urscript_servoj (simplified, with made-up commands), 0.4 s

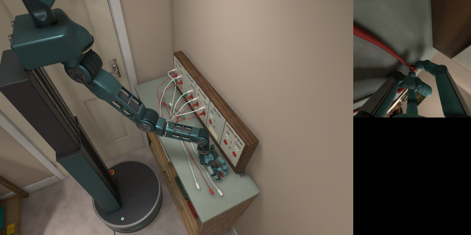R joints 34 31 51 -7 -73 36, 512 -388 857, 29 -74 -61, 22 -57 79, 27, tips 0 30 106, 15 9 153, -15 9 153. Torso joints 760. Base. Camera 151 -727 1864, 23 59 -77, 92 -39 -2
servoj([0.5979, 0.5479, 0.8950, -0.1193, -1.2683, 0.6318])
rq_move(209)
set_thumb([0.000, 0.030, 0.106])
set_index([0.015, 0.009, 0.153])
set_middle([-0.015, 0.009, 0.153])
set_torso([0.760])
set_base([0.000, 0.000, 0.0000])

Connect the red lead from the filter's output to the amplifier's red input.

servoj([0.6014, 0.5590, 0.8538, -0.1117, -1.2562, 0.6288])
rq_move(242)
set_index([0.000, -0.001, 0.144])
set_middle([0.001, -0.002, 0.143])
set_base([0.000, 0.000, 0.0001])
